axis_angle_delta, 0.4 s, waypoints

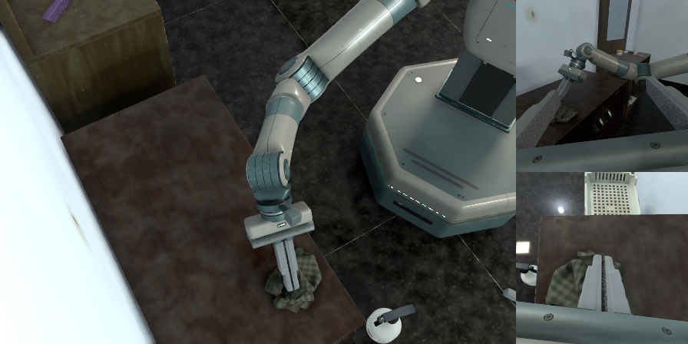R 827 -159 582, 40 51 -76, 79 -61 0, 3. L 630 177 807, 4 -100 -7, -98 -5 21, 128. Camera 1133 -57 1664, -40 -25 -88, -55 83 1

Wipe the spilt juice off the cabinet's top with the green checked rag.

right position: 0.0 -0.1 -4.5; rotation: -0.82 0.57 -0.07 0.8; gripper: 0.0
left position: 0.0 0.0 0.0; rotation: 0.27 -0.94 -0.18 0.1
